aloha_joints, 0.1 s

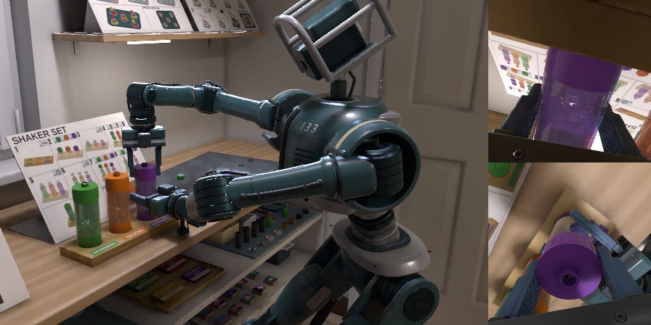R joints 99 56 -88 103 97 -99 137, 452 -272 159, 0 0 -100, -100 -1 0, 59. L joints 80 -11 -118 81 -33 -49 -53, 460 -283 91, 60 -80 0, 80 60 -1, 56. Torso joints 274. Base. Camera 530 1021 558, -26 -93 -28, -96 26 1
[1.396, -0.195, -2.055, 1.414, -0.569, -0.856, -0.924, 0.51, 1.731, 0.983, -1.529, 1.795, 1.695, -1.722, 2.388, 0.53, 0.274, 0.000, 0.000, 0.000]

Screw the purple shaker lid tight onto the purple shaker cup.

[1.393, -0.202, -2.053, 1.415, -0.543, -0.885, -0.945, 0.71, 1.731, 0.982, -1.529, 1.795, 1.695, -1.722, 2.415, 0.65, 0.274, 0.000, 0.000, 0.000]
